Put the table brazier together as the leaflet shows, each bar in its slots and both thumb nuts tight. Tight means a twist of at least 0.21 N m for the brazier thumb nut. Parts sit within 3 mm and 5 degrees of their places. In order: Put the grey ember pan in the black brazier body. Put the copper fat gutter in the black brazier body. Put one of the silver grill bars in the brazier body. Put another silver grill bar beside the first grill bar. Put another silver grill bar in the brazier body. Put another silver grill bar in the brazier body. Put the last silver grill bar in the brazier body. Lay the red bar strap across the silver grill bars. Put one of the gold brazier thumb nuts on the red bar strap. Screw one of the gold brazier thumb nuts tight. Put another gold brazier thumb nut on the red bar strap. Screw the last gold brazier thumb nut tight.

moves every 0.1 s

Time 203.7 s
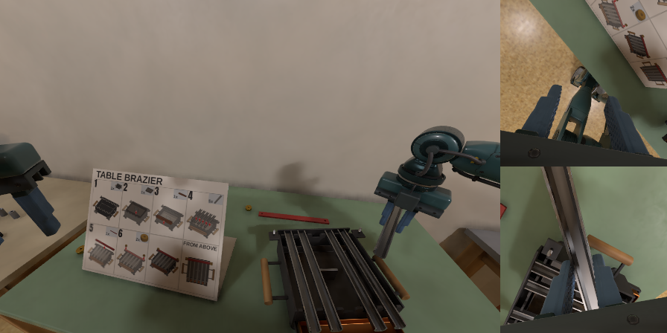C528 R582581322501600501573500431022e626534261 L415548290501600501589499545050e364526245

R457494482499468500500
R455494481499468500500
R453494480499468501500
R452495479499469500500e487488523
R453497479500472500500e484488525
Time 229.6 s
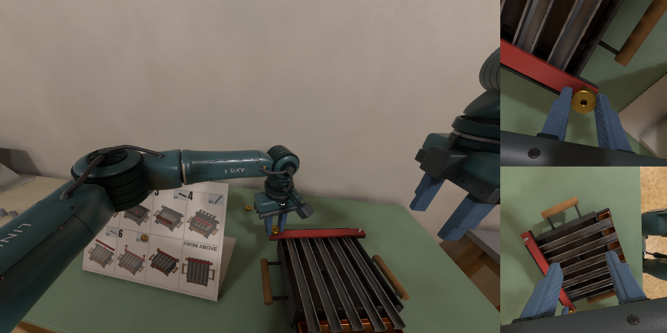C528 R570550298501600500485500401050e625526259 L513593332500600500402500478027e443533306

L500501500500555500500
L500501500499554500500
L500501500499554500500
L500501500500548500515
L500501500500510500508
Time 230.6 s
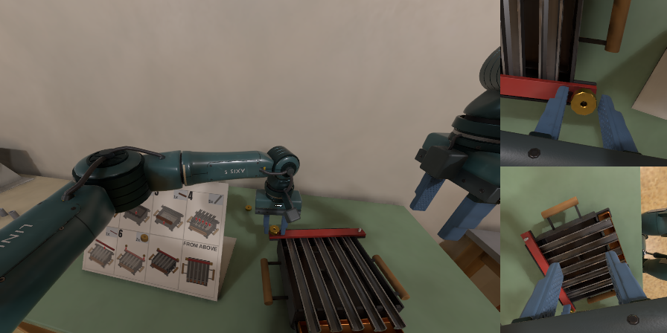C528 R570550298501600500485500401050e625526259 L513593332500600500400500496035e443534306

L500499500500446500500
L500500500500447500500
L500500500500446500500
L500500500500446500500
L500500500500447500500e501492499
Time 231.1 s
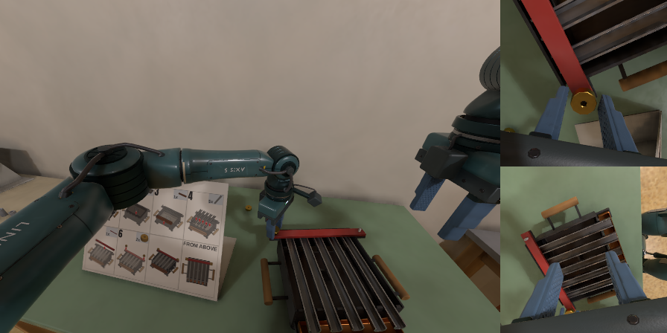C528 R570550298501600500485500401050e625526259 L513593332500600500450500414035e443532306

L500500500500447500500
L500500500500446500500
L500500500500446500500
L500500500500447501500
L500500500500447501500
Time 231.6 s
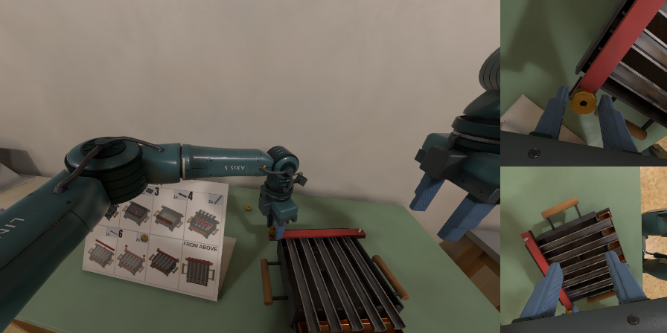C528 R570550298501600500485500401050e625526259 L513593332500600500545500411035e444529305

L500500500500446500500
L500500500500446500500
L499500500500447500500
L500500500500447500500e503491498
L500500500500446501500
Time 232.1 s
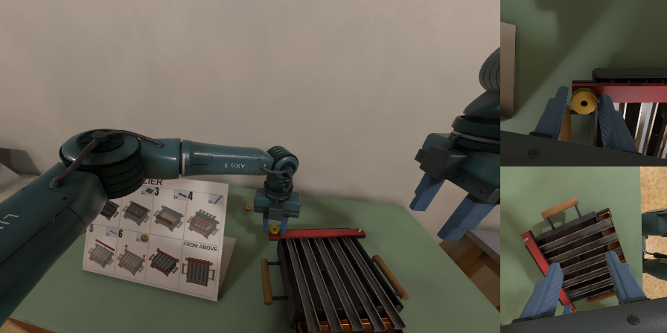C528 R570550298501600500485500401050e625526259 L513593332501600500600499490035e444525304

L501500500500447501500
L500500500500447500500
L499500500500446500500
L499500500500446500500
L500500500500447501500
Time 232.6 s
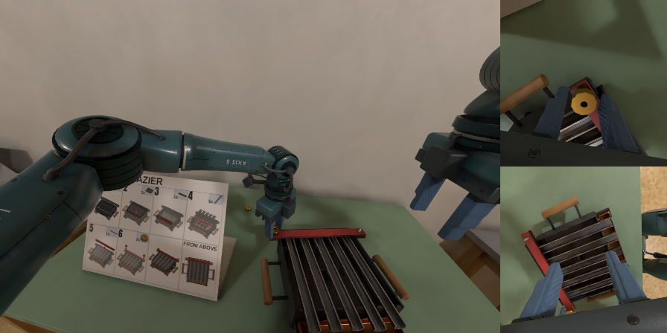C528 R570550298501600500485500401050e625526259 L513593332501600500562500579035e446521303

L500500500500447501500
L500500500500449500500e505487495
L500500500500458500500
L500499500500468500500
L501500499500473500500e515479489
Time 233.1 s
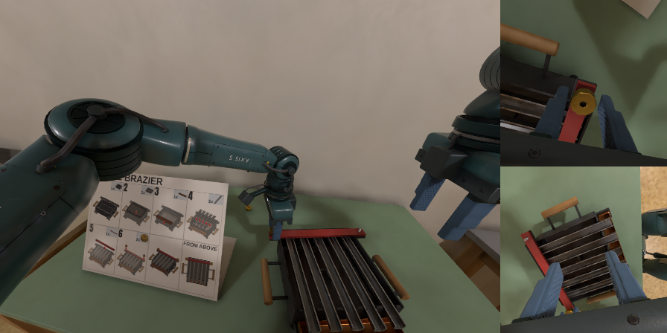C528 R570550298501600500485500401050e625526259 L513593332500600500483500599035e449515301

L500501498499478500482e530464478
L500499501500504500500e522475484
L500499502501535500500
L499501500500550500500
L499500500500553500500
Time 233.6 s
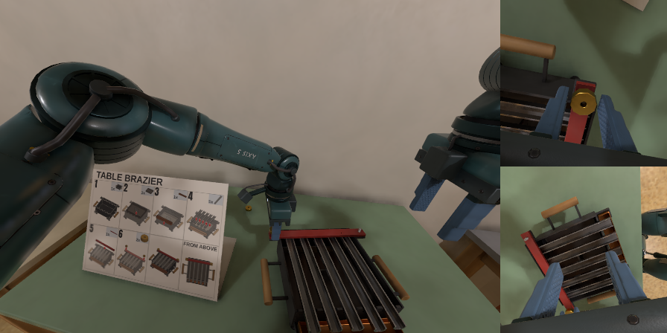C528 R570550298501600500485500401050e625526259 L513593332500600500509500600030e455508297

L500499500500554500500
L500499500500554500500
L500499499499553499500
L500499499499553499500
L500499499500553500500
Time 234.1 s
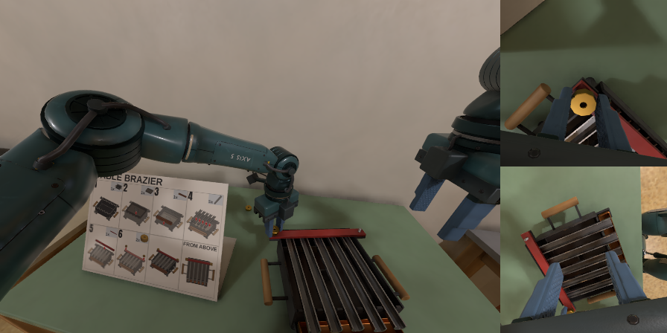C528 R570550298501600500485500401050e625526259 L513593332500600500589500546027e449514300

L500499499500554500500
L500499499500554500500
L500499499500553500500
L500499499499553500500
L499499499499554500500
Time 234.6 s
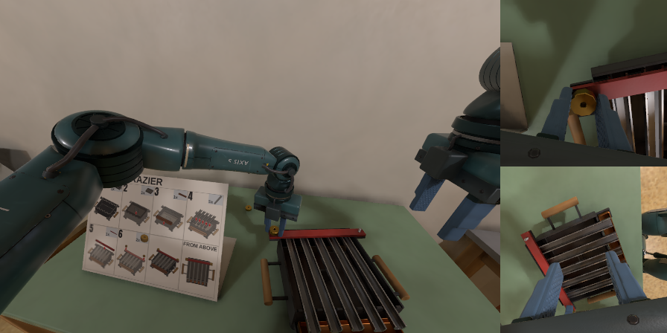C528 R570550298501600500485500401050e625526259 L513593332500600500587500451027e447520303

L499499499499554499500
L499499499500554499500e497505502
L499499499500553500500
L499499499500553500500
L499499500500554500500
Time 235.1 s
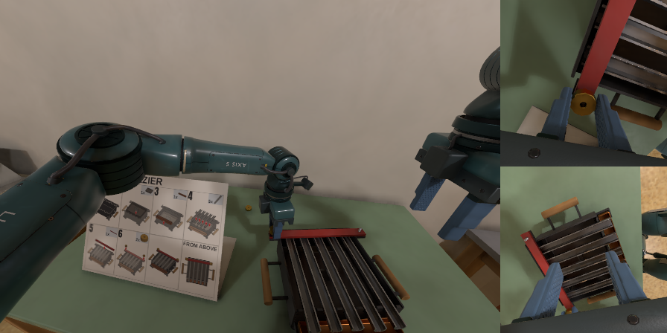C528 R570550298501600500485500401050e625526259 L513593332500600501505500400027e445524304

L499499500500554500500
L499499500500553500500
L499499500500553500500
L499499500500554500500
L499499500500554500500
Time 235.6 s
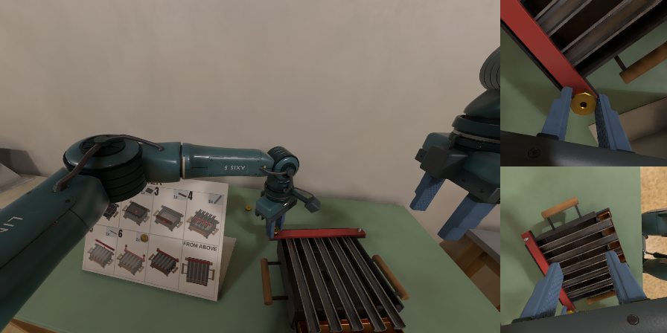C528 R570550298501600500485500401050e625526259 L513593331500600500419501442027e444528305

L499499501500553500500
L500499501500553500500
L500499501500553500500e500501500
L500499501500554500500
L500499501500554500500
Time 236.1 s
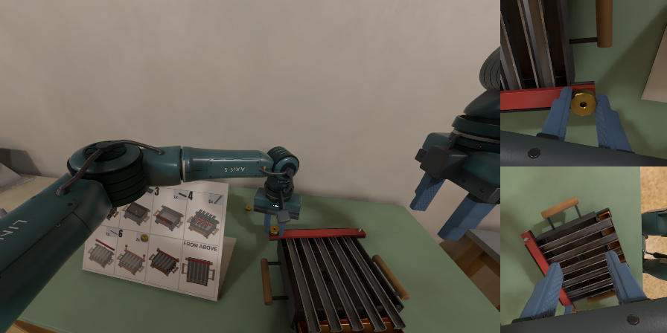C528 R570550298501600500485500401050e625526259 L513593331500600500407500537027e443531306

L500499501500551500500
L500499501500533500500
L501499501500513500500
hold
hold
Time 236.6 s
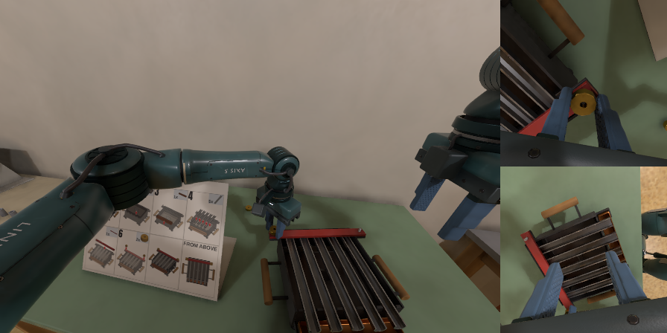C528 R570550298501600500485500401050e625526259 L513593332500600500436500577027e443532306

L501499500500477499514
L501499500500455500508
L500500500500447500500
L500500500500447500500
L500500500500446500500e502492499
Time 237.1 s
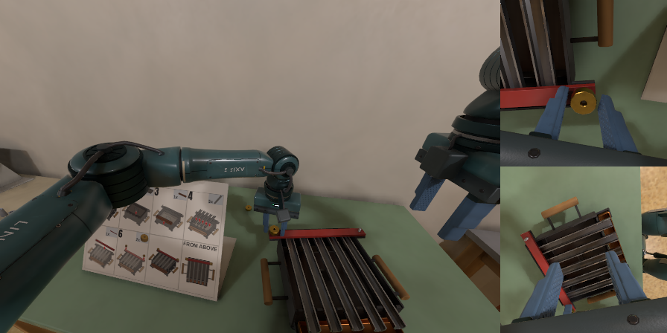C528 R570550298501600500485500401050e625526259 L513593332500600500401500516035e443531306

L500500500500446500500
L500500500500447500500
L500500500500447500500
L500500500500446501500
L500500499500449501500
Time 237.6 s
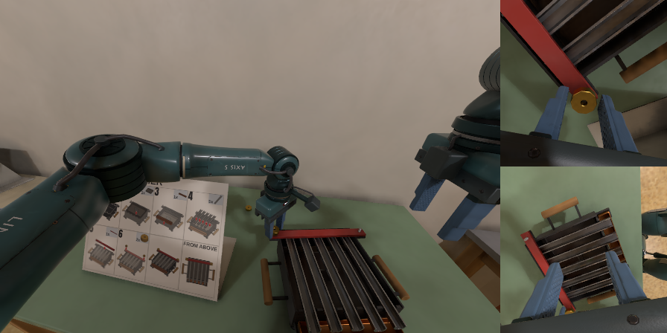C528 R570550298501600500485500401050e625526259 L513593332500600500433500425035e444528305

L500500500500461500500
L500500500500475499500
L500500500500481500500
L500500500500482500500e501493498
L500500500500483500500
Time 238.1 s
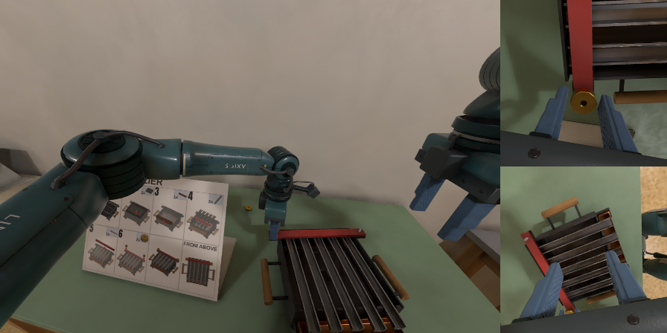C528 R570550298501600500485500401050e625526259 L513593332500600500480500402035e444525304

L500500500500483500500
L500500500500482500500
L500500500500482500500
L500500500500483500500
L500500500500483500500
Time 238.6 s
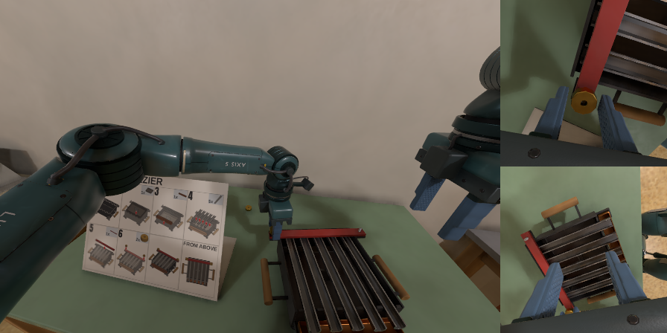C528 R570550298501600500485500401050e625526259 L513593332501600500513500401035e445524304

L500500500500501500500
L500500500500509500500
hold
hold
hold
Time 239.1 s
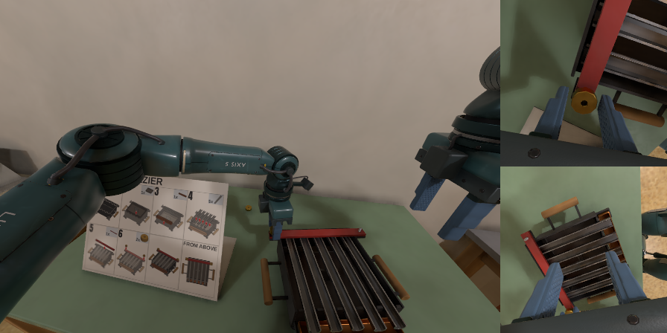C528 R570550298501600500485500401050e625526259 L513593332501600500512500401035e445524304

L500500500500479500500
L501500499500459500500
L501500499500451500500
L500500500500450501500
L500500500500450500500e505490497
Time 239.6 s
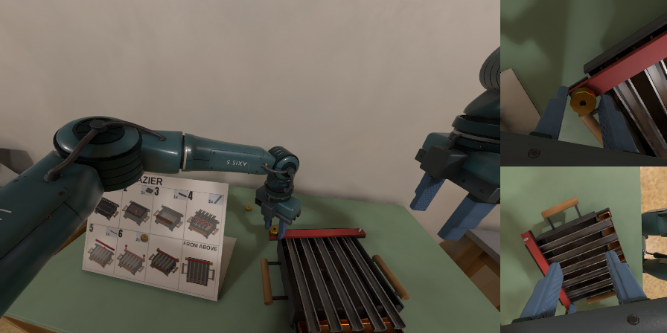C528 R570550298501600500485500401050e625526259 L513593332500600500577500437035e446521303

L500500500500451500500
L500499500500451500500
L500500500500450500500
L499500500500450501500
L500500500499450500500
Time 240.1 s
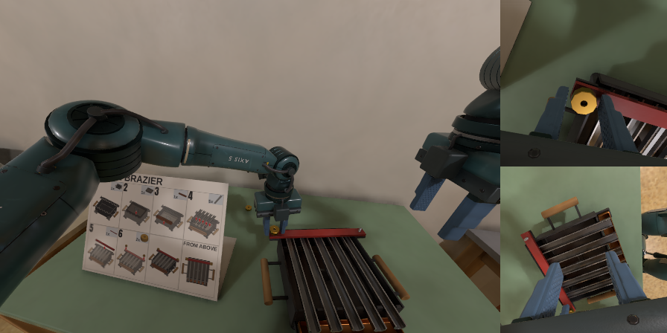C528 R570550298501600500485500401050e625526259 L513593332500600500597500524035e448516301

L500500500500450500500e507489495
L500500500500451501500
L500500500500451501500
L500500500500450500500
L500500500500450500500
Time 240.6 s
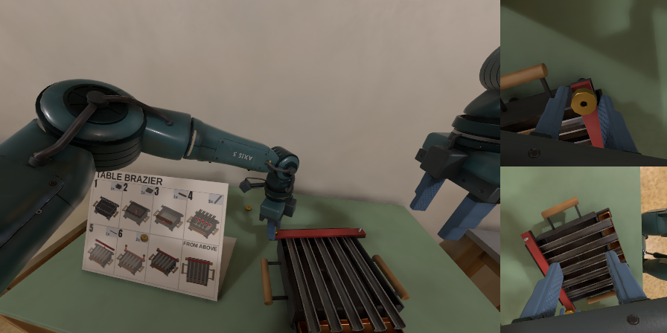C528 R570549298501600500485500401050e625526259 L513593332500600500539500592035e452511299

L500500500500450500500
L500500500500450500500
L500500500500458500482
L500500500500493500500
L500500500500531500500
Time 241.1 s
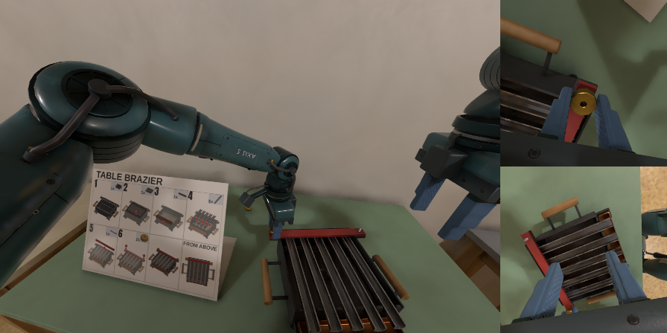C528 R570550298501600500485500401050e625526259 L513593332500600501490500599027e455507296

L500500500500550500500
L500499500500554500500
L500499500500554500500
L500499500499554499500
L500499499500554499500
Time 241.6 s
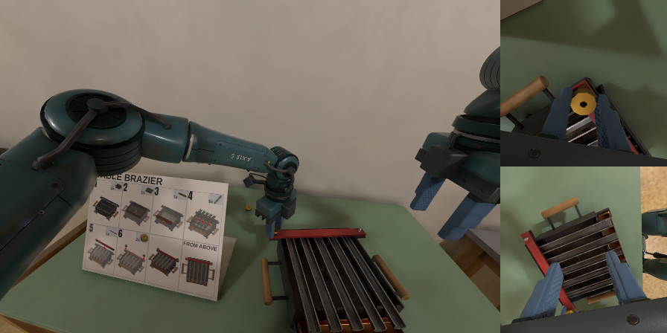C528 R570549298501600500485500401050e625526259 L513593332501600500578500562027e450513300

L500499499500553500500e495508504
L500499499500553500500
L500499499500554499500
L500499499500554500500
L500499499500553500500
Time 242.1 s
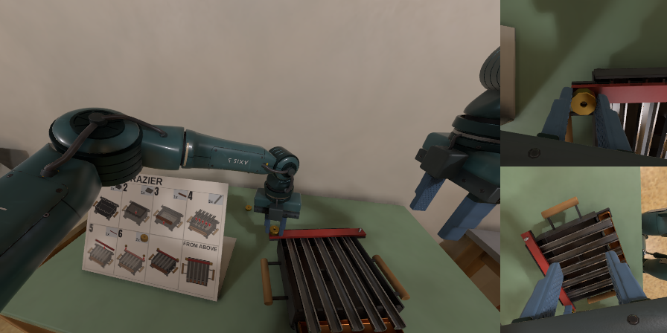C528 R570550298501600500485500401050e625526259 L513593332500600500595500468027e447518302

L500499499500553499500
L500499499500554499500
L500499499499554500500e498507502
L500499499499553500500
L500499500500554500500
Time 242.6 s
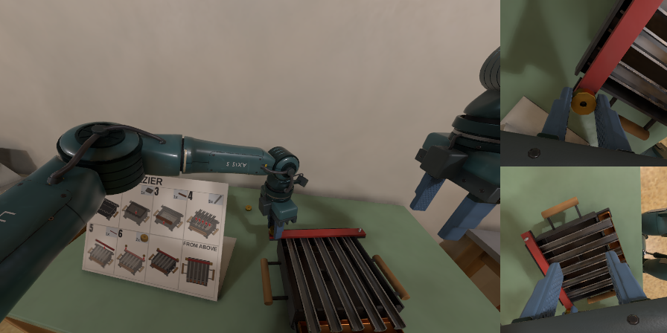C528 R570550298501600500485500401050e625526259 L513593332500600500524500403027e445523304

L500499500500554499500
L500499500500553499500
L500499500500553500500
L500499500500554500500
L500499500500554500500
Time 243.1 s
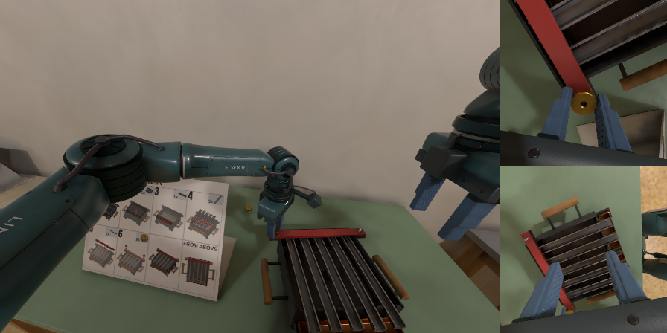C528 R570550298501600500485500401050e625526259 L513593332500600500431500427026e444528305

L500499500500553499500e499503501
L500499500500553499500
L500499500500554500500
L500499500500554500500
L500499500500553499500
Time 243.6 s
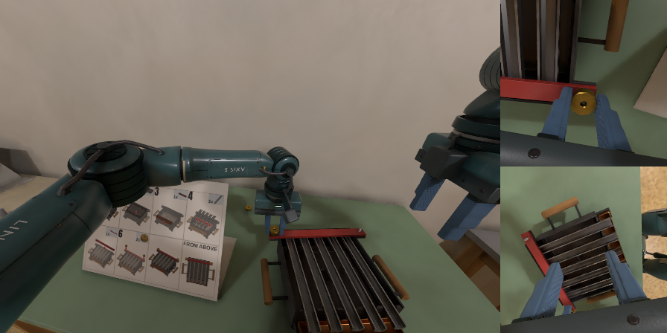C528 R570550298501600500485500401050e625526259 L513594332500600500402500519026e443531305

L500499500500553499500
L500499500500554499500
L500499500500549500514
L500499500500524500508
L500499500500497500500
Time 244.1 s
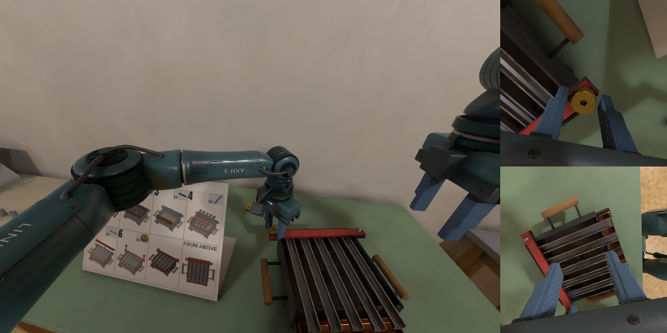C528 R570550298501600500485500401050e625526259 L513593332500600500437500578034e443533306

L500501500500484500500
L500501500500482500500
L500500499500482500500
L500500499500482500500
L500500500500482500500e500495499
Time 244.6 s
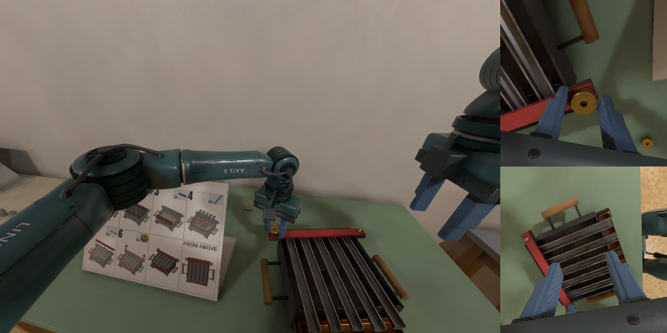C528 R570550298501600500485500401050e625526259 L513593331500600500415500553034e443532306

L500500500500483500500
L500500500500483500500
L500500500500482500500
L500500500500482500500
L500500500500480500500
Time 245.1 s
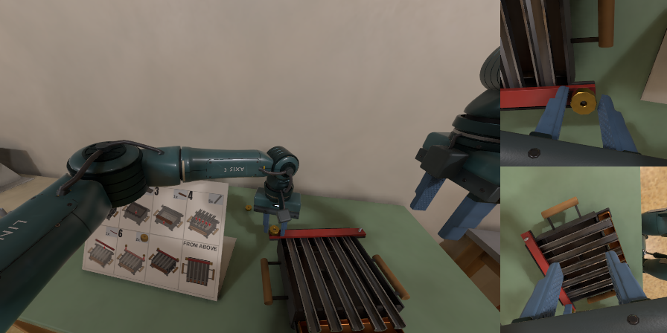C528 R570549298501600500485500401050e625526259 L513593332500600500402500521034e443531306

L500500500500468500500
L500500500500455500500
L500500500500448500500
L500500500500447500500
L500500500499446500500e502490498
